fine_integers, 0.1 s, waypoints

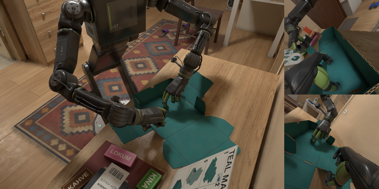R 554 -130 69, 5 29 -96, 12 95 29, 27, tips 18 18 106, 16 77 107, 6 44 74, -10 40 66, -21 39 60. L 450 54 17, 9 0 -100, -4 100 -1, 70, tips 15 -5 124, 24 -91 125, 6 -90 125, -10 -40 66, -21 -39 60. Base. Camera 1005 -491 752, -62 41 -67, 57 82 -3
55410,-13024,6871,1950,30666,4607,2738,1751,1809,10613,1613,7737,10730,606,4356,7414,-953,3997,6627,-2135,3936,5969,44987,5391,1722,-577,30493,-66,7034,1451,-475,12418,2386,-9063,12505,649,-8955,12542,-998,-3975,6645,-2141,-3910,5957,0,0,0

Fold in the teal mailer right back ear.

54998,-11212,6344,1662,30946,3550,2670,1963,1884,10621,1597,7651,10775,609,4380,7408,-965,4030,6516,-2094,3900,5882,44815,5569,131,-570,30525,619,7598,1556,-459,12422,2523,-10206,12379,645,-8965,12545,-1004,-3980,6671,-2113,-3920,5952,11,3,3
